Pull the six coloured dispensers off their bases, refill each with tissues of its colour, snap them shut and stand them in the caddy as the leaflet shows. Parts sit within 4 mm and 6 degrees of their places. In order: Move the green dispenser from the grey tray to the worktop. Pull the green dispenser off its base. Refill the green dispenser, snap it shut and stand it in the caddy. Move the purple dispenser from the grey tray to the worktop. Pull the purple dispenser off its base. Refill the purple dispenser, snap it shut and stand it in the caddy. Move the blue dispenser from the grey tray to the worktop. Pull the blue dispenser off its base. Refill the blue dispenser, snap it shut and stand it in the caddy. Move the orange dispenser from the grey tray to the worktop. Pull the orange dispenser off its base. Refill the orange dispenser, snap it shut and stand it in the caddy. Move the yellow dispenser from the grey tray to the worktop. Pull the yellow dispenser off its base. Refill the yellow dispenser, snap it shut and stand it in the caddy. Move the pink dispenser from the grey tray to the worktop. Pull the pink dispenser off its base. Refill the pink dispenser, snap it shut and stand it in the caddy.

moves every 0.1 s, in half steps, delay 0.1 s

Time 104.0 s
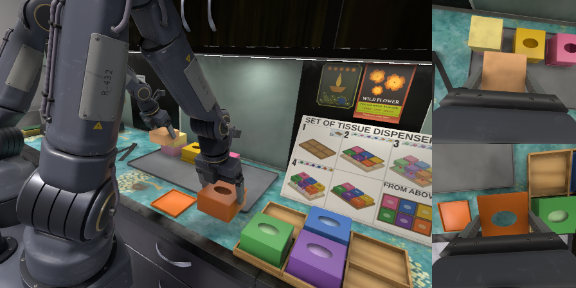C521 R507593388517595524583499445100e468478331 L450585482528586543584500446086e393485412

L519524390
L522526392
L526528396498502499500
L528530397
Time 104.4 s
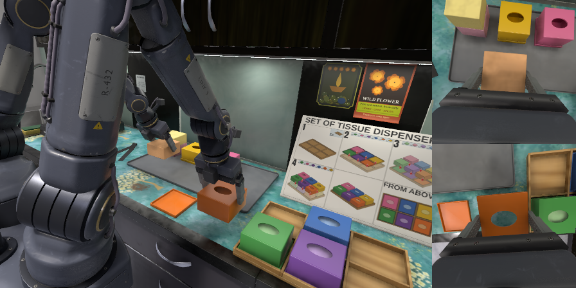C521 R507593388517595524583499445100e468478331 L454589459527586543584500446086e398484395

L531532396
L532534395
L533534397
L535534398
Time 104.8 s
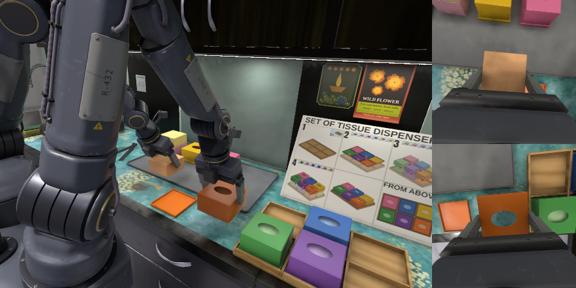C521 R507593388517595524583500445100e468478331 L461596438528586543584500445086e405487379

L532532406499502502500
L531530412
L522522434
L515514451
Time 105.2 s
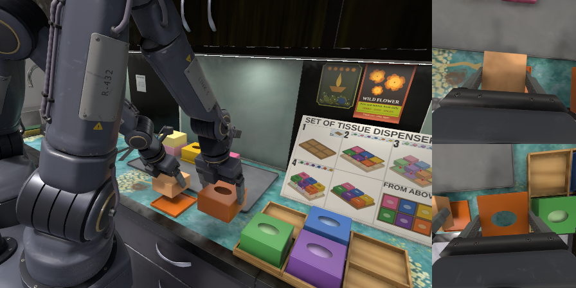C521 R507593388517595525583500445100e468478331 L468603419527586542583501445086e409494363

L504508475
hold
hold
hold
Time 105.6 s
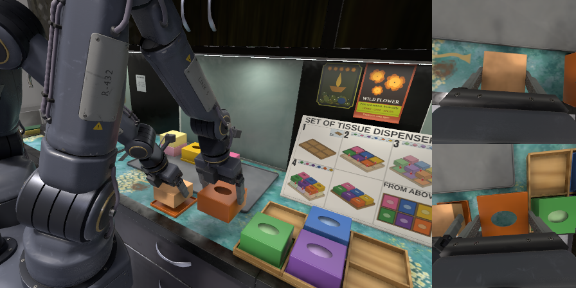C521 R507593388517595525583500445100e468478331 L470605412528586542583500445086e410497358

hold
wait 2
L496496500
hold
L497498501
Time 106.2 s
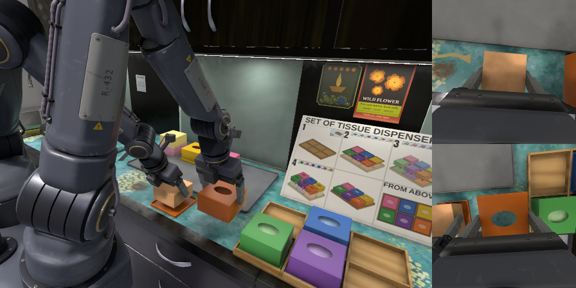C521 R507593388517595525583500445100e468478331 L470605413528586542583500445086e410497358

hold
L497502501
L498510499501500498500
L497522501
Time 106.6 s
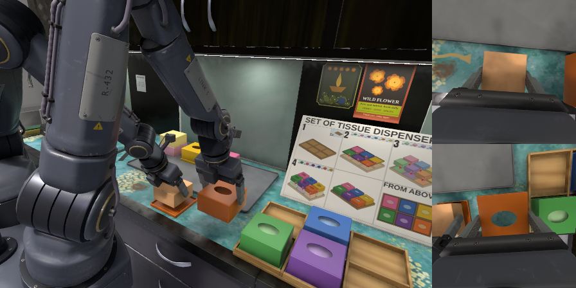C521 R507593388517595525583500445100e468478331 L470606413528586542583500445086e410497358

L497526501
L496524500500500500524
L496514498
hold
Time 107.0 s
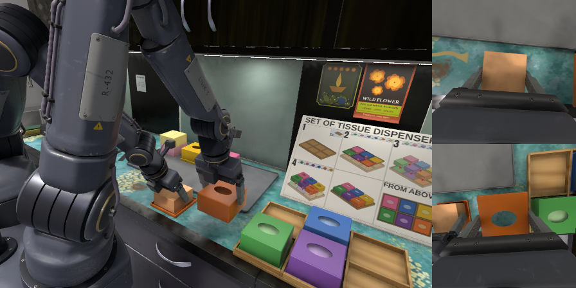C521 R507593388517595525583500445100e468478331 L470611413528586542583500445086e413500358

hold
hold
hold
hold
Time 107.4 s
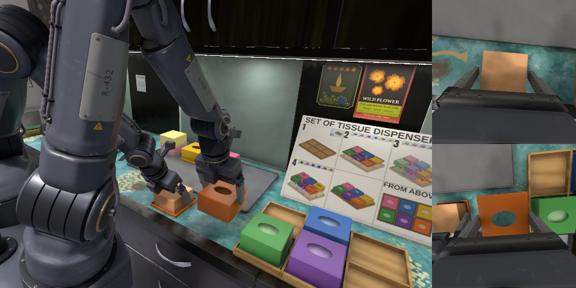C521 R507593388517595525583500445100e468478331 L470611413528586542583500445110e413500357

hold
L498472499
R495498502 L496444503
R475498514 L484424509
R453498529 L463424523
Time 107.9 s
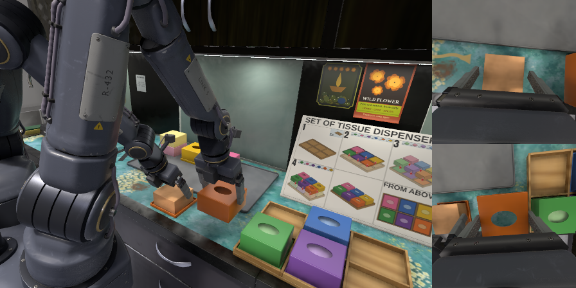C521 R507593388517595525583500445100e468478331 L470604413528586542583500445110e410497358

R428496545 L435448540
R411496556 L416480555
R404498560 L406504561
R402498559 L405508562
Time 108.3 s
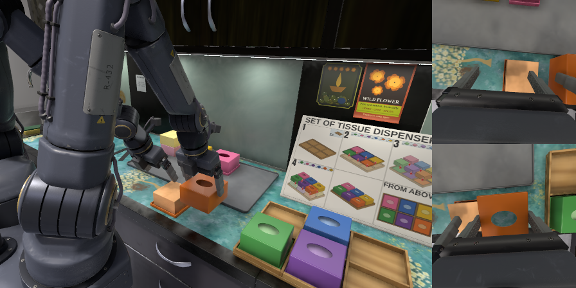C521 R492593398517595524583499444100e463476337 L456596422528586542583500444110e399487364

R406498556 L404510560
R414498554 L406508561
R434498542 L417508553
R454498527 L432506543
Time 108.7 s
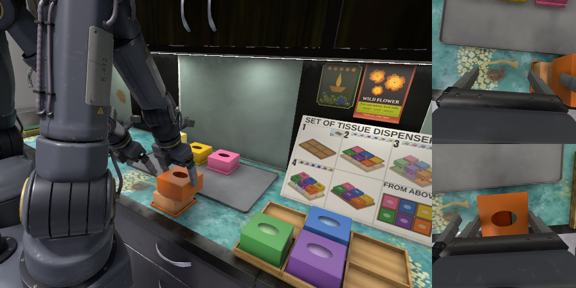C521 R474593409517595524583499444100e452476347 L437598435528586542583500444110e394482375

R475498512 L458502523
L482500508
hold
hold
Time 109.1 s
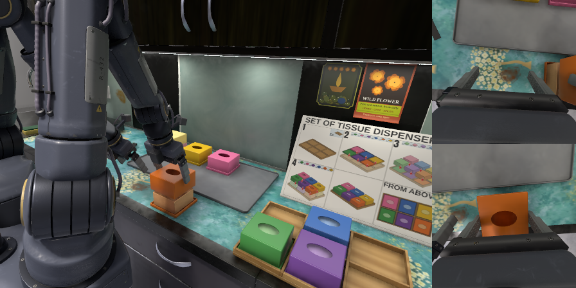C521 R469593412517595524583499445100e449476349 L430598439528586542583500444110e392480381

hold
hold
R496512500 L498500499492494498500
R496526500498500499500 L496502498484488496500
R497536501496500500500 L496504500476484494500
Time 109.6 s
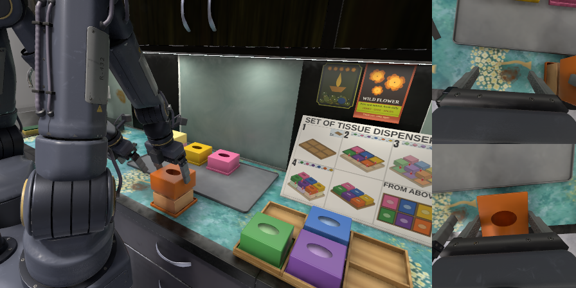C521 R469594412517595525583500445100e449476350 L430599439528587541584499446110e391480382

R498534499492500498500 L495504497472480494500
R501532498490500497500 L495504497468478492500
R499528497492500498500 L493504496467478494500
R500524496496500500500 L495502497467478494500
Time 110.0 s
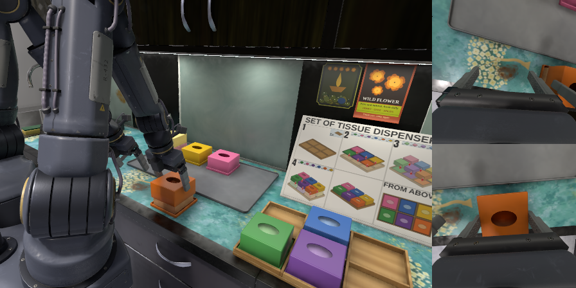C521 R469601412518596520583496445100e447479359 L429600439527592528590486459110e384478397

R499516497 L496502495467478494500
R499510502 L496502495467478494500
R497504505502500501500 L496504495467478494500
R498504504506500501500 L497502496468478492500
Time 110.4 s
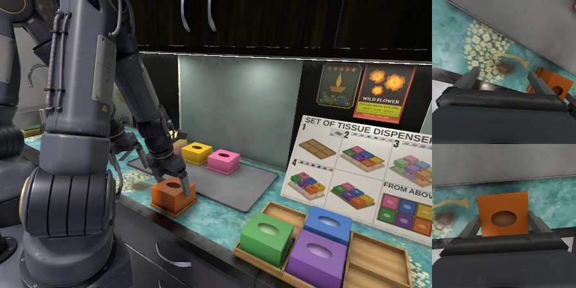C521 R469605412518597518583495445100e446481364 L428601438528595510594474479110e375479411

R499506497511500501500 L497502496468478492500
R499510493511500501500 L497502496467478494500
R500512496 L497502496465478493500
R499514497 L499500497467478494500
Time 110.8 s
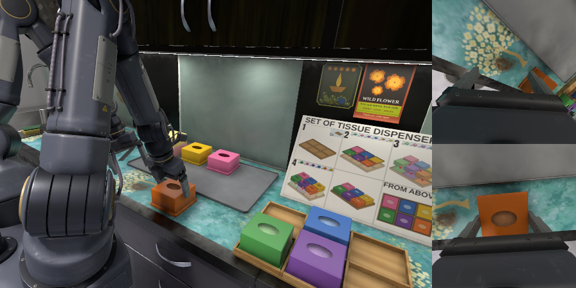C521 R469607412517596523583499445100e447481365 L428601438533594493595467500110e369482421

R499520497 L499500497470478493500
L499500497481486497500
R499518497 L498500499492494498500
hold
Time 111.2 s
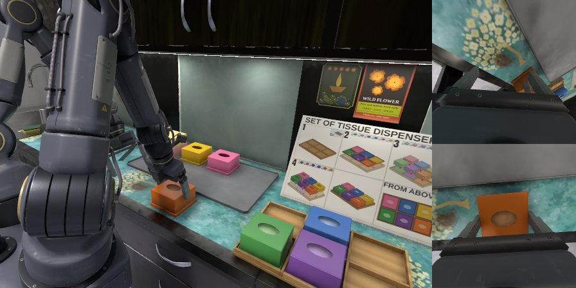C521 R469607412517595525583499445100e447481365 L428602438538590480592465520110e366484428

hold
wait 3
L503500499
hold
hold
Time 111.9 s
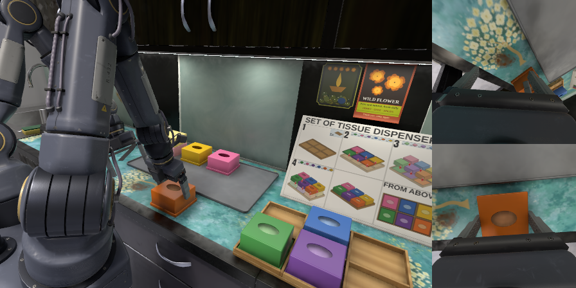C521 R469607412517595525583499445100e447481365 L428602438539590479592465520110e366485428

hold
R499478497 L498498499488492498500
R502438496500500500500 L498500499473482495500
R521408486 L498498499467478494500
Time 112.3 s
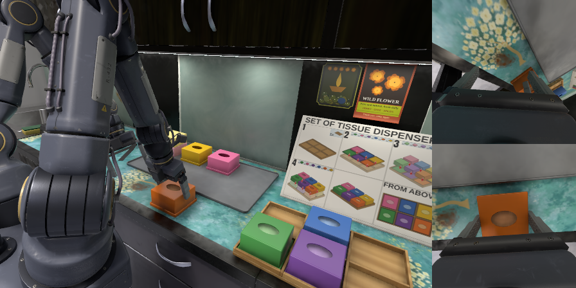C521 R469606412517596524583499445100e447481364 L428602438539589477591466523110e366485429

R543410466 L498498495467478494500
R569436448 L500498496468478492500
R586458437 L501500498468476492500
R593482432 L500500500467478494500
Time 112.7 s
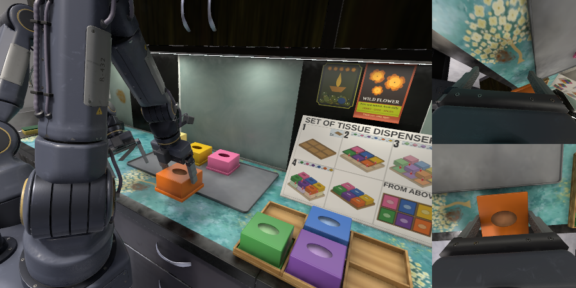C521 R477590407517595525583500445100e454475341 L428602438548580464584469545110e364489436

R596492431 L498498499467478494500
R596498431 L497498501467478494500
R593498432 L497498501467478494500
R593500432 L499498502468478492500
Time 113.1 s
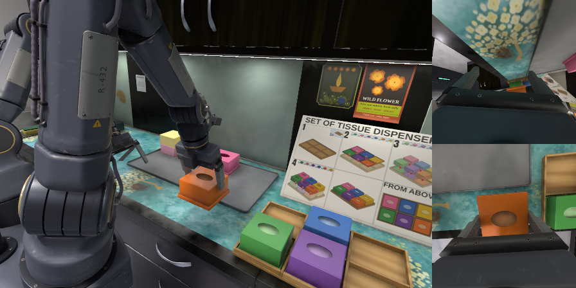C521 R497587393517595525583500445100e464477327 L428602438558568456574479564110e362494442

R594500430 L499498502468476492500
R593498432 L499498502470478493500
R593498432 L499498502472482494500
R595500433498500499500 L499498502478486495500
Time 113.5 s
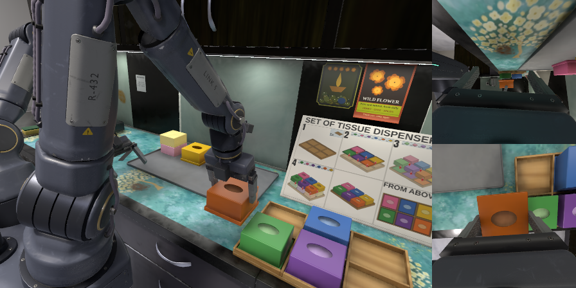C521 R516587380517595525583500445100e467478322 L428601439569555452562491578110e359499448

R592500434 L497500501486490497500
R593500432 L498500499492494498500
R592498434
R596498431
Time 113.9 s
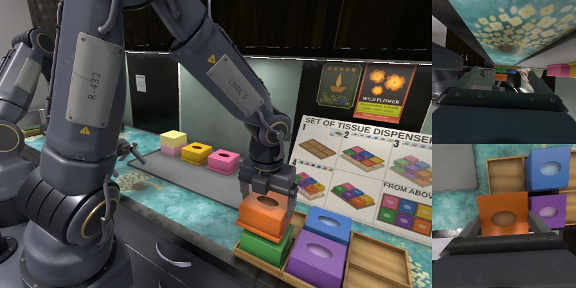C521 R535587366517596524583500444100e472479327 L428601439574547451555500583110e358502451

R592498434e552526535
R594500430
R593500432
R594498430
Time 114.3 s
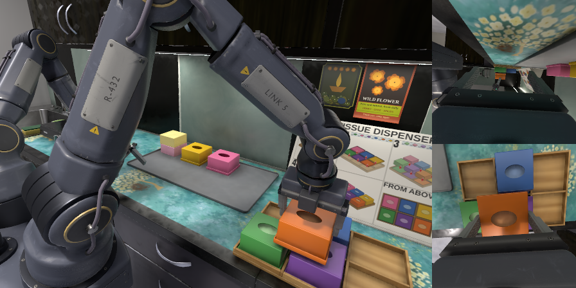C521 R555588353517596524583500445100e483484333 L428601439574547451555500583110e358502451

R592498434
R588498434
R580498441
R560498455
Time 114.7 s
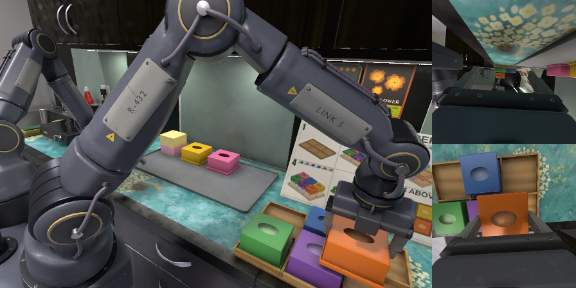C521 R574588339516596524583500445100e496494335 L428601439574547451555500583110e358502450

R542498468
R520498484
hold
hold
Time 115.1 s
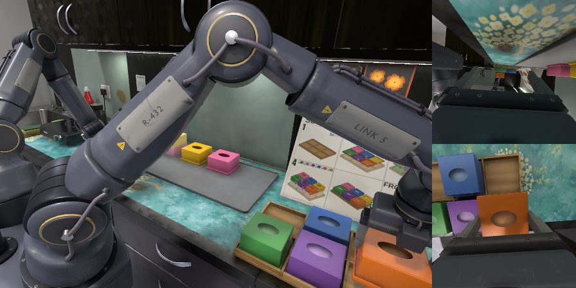C521 R584588332517596524583499445100e504500334 L428601439574547451555500583110e358502450

hold
hold
R496516498
R496538498
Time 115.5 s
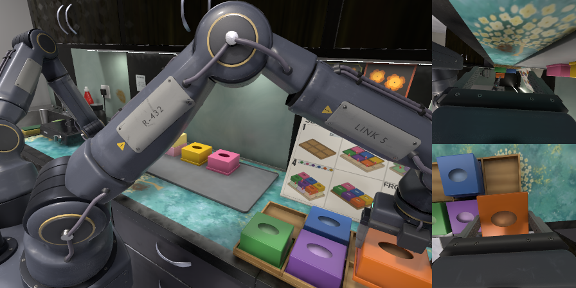C521 R584588332517596524583499445100e504500334 L428601439574547451555500583110e358502450

R496556498
R497556496e521524507
R499540497e517520507
R496526498e512514504
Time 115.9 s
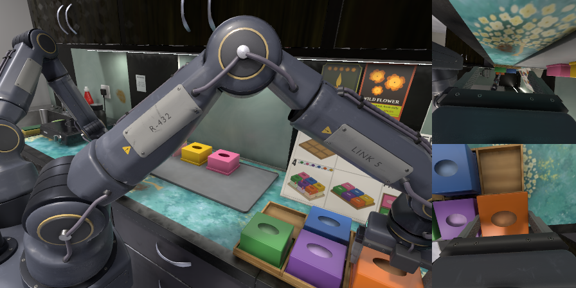C521 R584599332517596524583499445100e507504334 L428601439574547451555500583110e358502451

R496516498
R496516500
R497514501
R498514499
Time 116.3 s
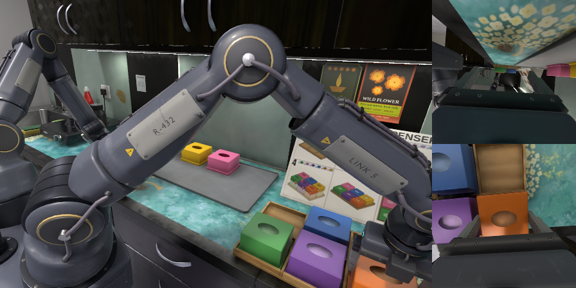C521 R584604332517596524583499445100e509506335 L428601439574547451555500583110e358502450

R498508499
hold
hold
R497500501500500500510
R498500499500500500505
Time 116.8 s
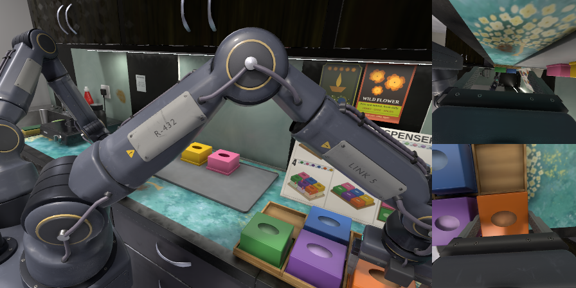C521 R584605332517595524583499445100e509507334 L428601439574547451555500583110e358502451

hold
hold
hold
hold
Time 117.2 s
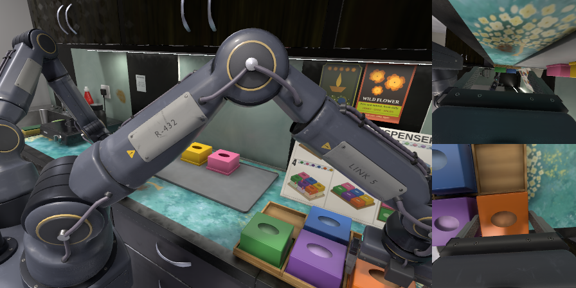C521 R584605332517595525583499445105e510507334 L428601439574547451555500583110e358502451

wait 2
R497470501
R495442504
R485422524501500498500
R468430546503500499505
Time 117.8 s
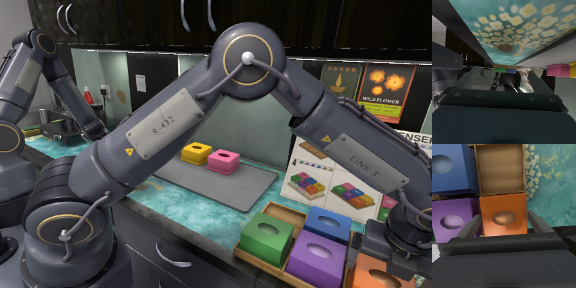C521 R584600332517595524583499445105e508505334 L428601439574547451555500583110e358502450

R452456572503500499500
R443482589
R435498604503500499500e453462532
R436502602
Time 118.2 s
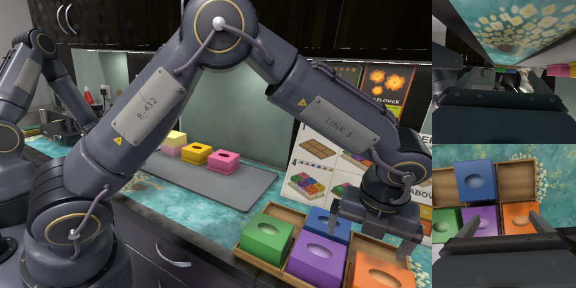C521 R575591345518595526583499444110e498495337 L428601439574547451555500583110e358502451

R433502603
R436502602501500498500
R437500600
R436502602503500499500
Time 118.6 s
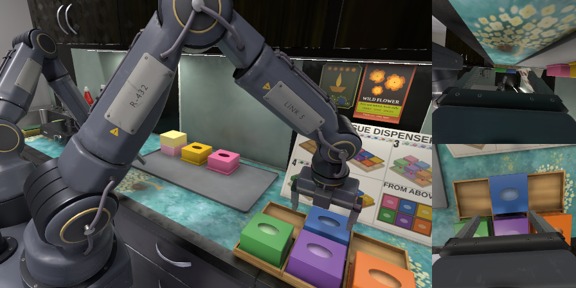C521 R563591366519595527583499444110e489489343 L428601439574547451555500583110e358502451

R436502602
R435502599
R434502601503498499500e465496547
R438502598
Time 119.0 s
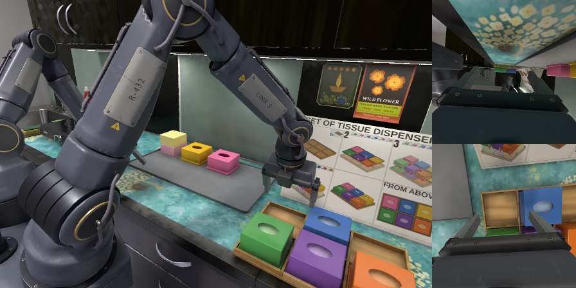C521 R550592387519594527583499444110e482486349 L428601439574547451555500583110e358502451

R436502602503500499500
R436500602
R435502604503500499500
R436502602
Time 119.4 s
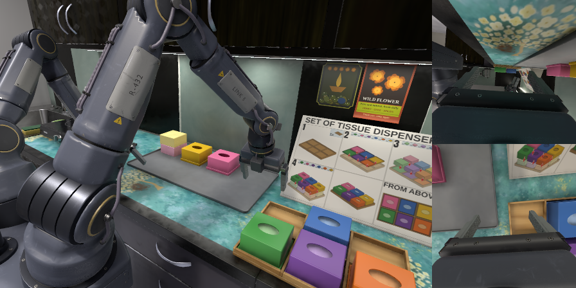C521 R537593408520594529583499444110e475486360 L428601439574547451555500583110e358502450

R437502600
R437502600503500499500
R438502598e451522562
R438502598503498499500e448526563
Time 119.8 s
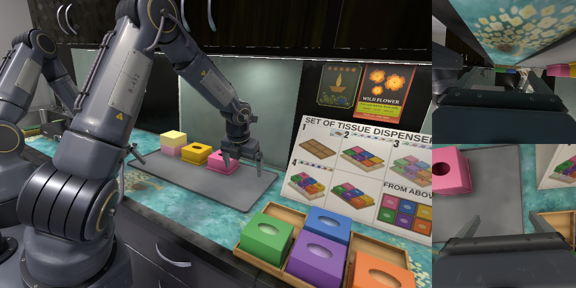C521 R524593429521593530583500444110e466489372 L428601439574547451555500583110e358502450

R437502600503498499500
R438502598
R437502600503500499500
R438500598
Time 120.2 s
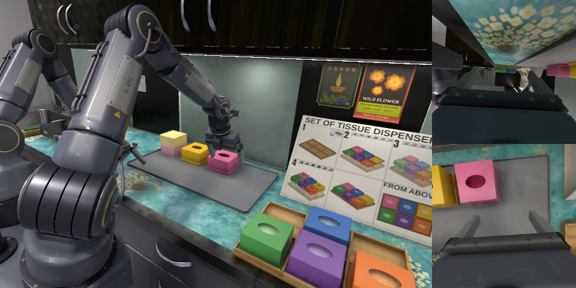C521 R512594450521593531583500444110e455495384 L428601439574547451555500583110e358502450

R437500600504500497500
R440502599
R440502599
R442502596503500499500
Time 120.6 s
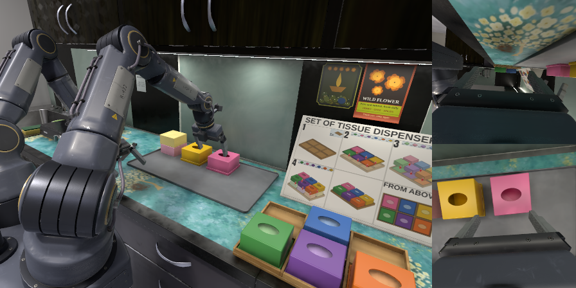C521 R499595471522592532583499444110e446504395 L427601439574547451555500583110e358502450

R441502593
R444502588e480570541
R460500565503498499500e489558533
R471500546
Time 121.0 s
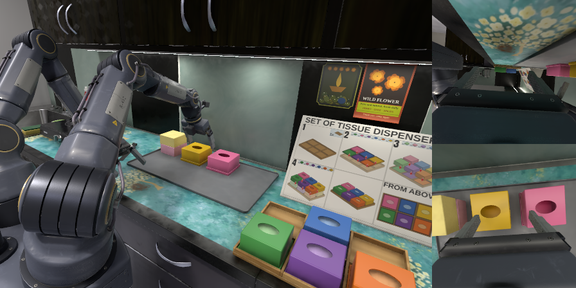C521 R487596490523592533583499444110e440517404 L427601439574547451555500583110e358502450

R487498520
hold
R501498498
R501498498
hold
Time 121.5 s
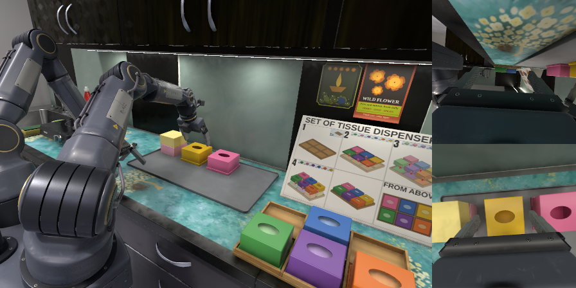C521 R483596497523591534583500445110e440523407 L427601439574547451555500583110e358502450

hold
hold
R502496496
R505496496
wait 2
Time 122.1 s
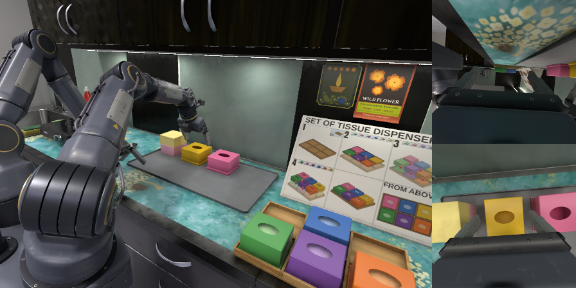C521 R483596497523591534583500445110e440522407 L427601439574547451555500583110e358502450

hold
R499520497
R500542496
R502554496
R502544496
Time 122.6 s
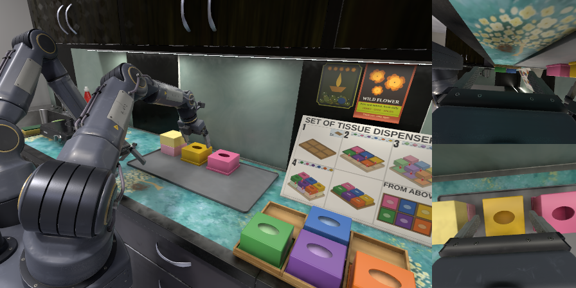C521 R483600497523591534583500445110e440524407 L427601439574547451555500583110e358502450

R499522497
hold
R499498497
R501498498502500501476
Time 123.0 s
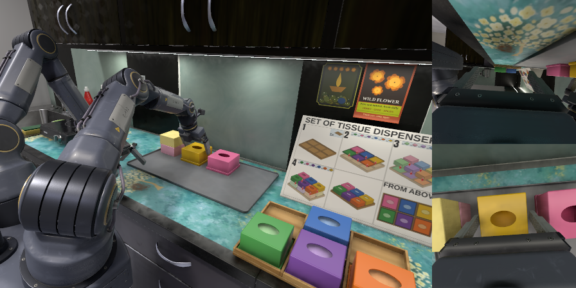C521 R483606497523591534583500445110e440527408 L427601439574547451555500583110e358502450

hold
R502498496500500500500
hold
hold
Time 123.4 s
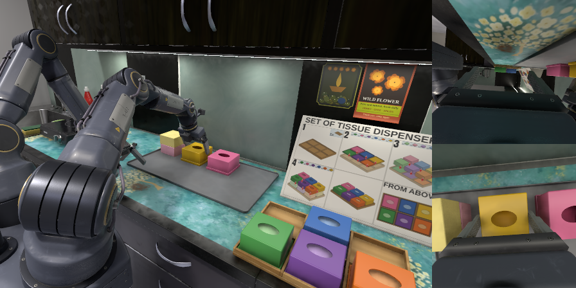C521 R483606497522591534583500445100e440526408 L427601439574547451555500583110e358502450

hold
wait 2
R498478487
R491462475
R478462445
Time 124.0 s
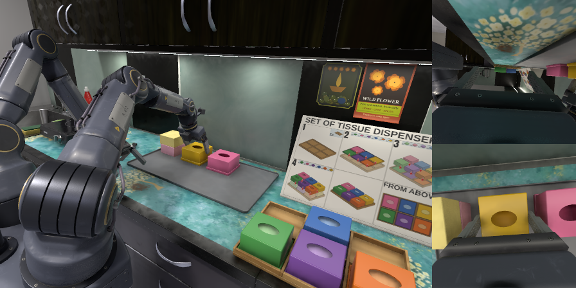C521 R483603495523591534583500445100e440525408 L428601439574547451555500583110e358502450

R467480414
R461490395
R464494394e457432445
R468498392
